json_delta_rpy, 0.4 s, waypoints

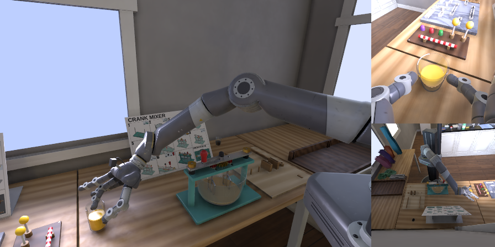R 187 768 858, -64 49 -59, 61 79 0, 57, tips 0 -44 175, 30 120 161, 0 37 177, -30 122 159. Base. Camera -318 446 1342, 94 8 -32, 9 -100 1

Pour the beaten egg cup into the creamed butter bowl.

{"arm": {"position": {"x": -5.8, "y": 4.4, "z": -5.9}, "rotation": {"roll": 0.2, "pitch": -0.1, "yaw": -0.2}, "grip": 0.47, "thumb": {"thumb_x": 0.0, "thumb_y": -5.0, "thumb_z": 0.5}, "index": {"index_x": 0.0, "index_y": 4.2, "index_z": -3.6}, "middle": {"middle_x": 0.0, "middle_y": 9.1, "middle_z": 0.7}, "ring": {"ring_x": 0.0, "ring_y": 2.4, "ring_z": -2.8}}, "base": {"forward": 0.2, "left": 0.1, "turn_left": 0.0}}
